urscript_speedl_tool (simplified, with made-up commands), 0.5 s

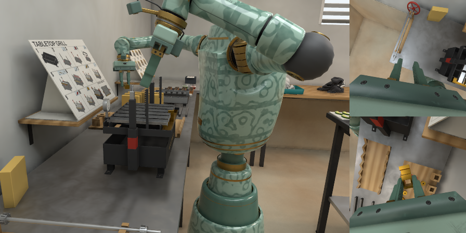R -254 244 1490, 8 97 -23, -92 -1 -39, 24. L -62 96 643, -38 92 -9, -6 7 100, 28. Base. Camera 484, 1 27 96, 100 -3 0

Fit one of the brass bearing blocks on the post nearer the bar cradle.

right: speedl(in_tool([0.145, -0.011, -0.060, 0.18, 0.00, -0.67]), a=5)
right: rq_move(255)
left: speedl(in_tool([0.000, 0.000, 0.000, 0.00, 0.00, 0.00]), a=5)
left: rq_move(189)
set_base([0.000, 0.000, 0.000])
